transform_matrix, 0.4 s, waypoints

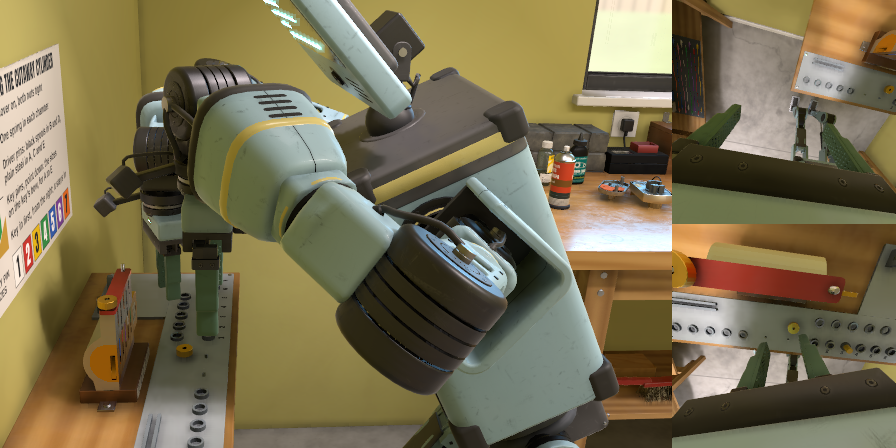R 432 -12 135, -1 1 -100, 34 -94 -1, 40. L 352 306 267, 1 0 -100, 0 -100 0, 110. Base. Camera 310 1020 608, -12 -93 -34, -99 11 4
right matrix: 0.940 0.341 -0.010 0.432 0.341 -0.940 0.011 -0.012 -0.006 -0.014 -1.000 0.135; gripper: 0.040
left matrix: 1.000 0.001 0.008 0.352 0.001 -1.000 0.001 0.306 0.008 -0.001 -1.000 0.267; gripper: 0.110
base: 0.000 0.000 0.000

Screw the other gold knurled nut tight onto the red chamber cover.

right matrix: 0.498 0.867 -0.013 0.416 0.867 -0.498 0.004 -0.032 -0.003 -0.013 -1.000 0.089
left matrix: 1.000 0.001 0.008 0.352 0.001 -1.000 0.001 0.307 0.008 -0.001 -1.000 0.267
